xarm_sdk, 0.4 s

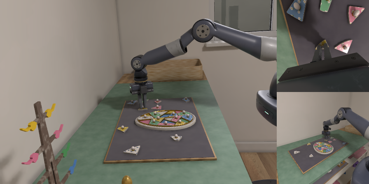R 696 -158 31, 0 0 -100, -94 -35 0, 11. Base. Camera 582 1128 484, 10 -95 -28, -99 -8 -8
arm.set_servo_cartesian([695.7, -157.6, 31.2, 180.0, -0.2, -69.6])
arm.set_gripper_position(83)
base.move(0.0, 0.0, 0.0)

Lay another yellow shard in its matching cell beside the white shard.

arm.set_servo_cartesian([691.2, -132.6, 55.2, 179.9, -0.2, -70.6])
arm.set_gripper_position(0)
